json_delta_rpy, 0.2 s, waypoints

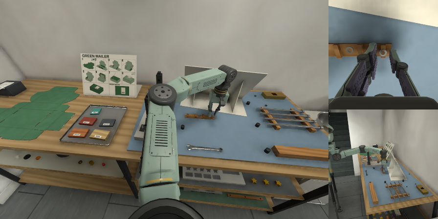R 798 -268 52, 0 0 -100, -6 -100 0, 24. Base. Camera 240 3 556, 75 3 -66, 3 -100 0

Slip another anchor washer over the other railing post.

{"arm": {"position": {"x": -2.0, "y": -0.1, "z": -10.0}}, "base": {"forward": 0.1, "left": -0.2, "turn_left": 0.0}}
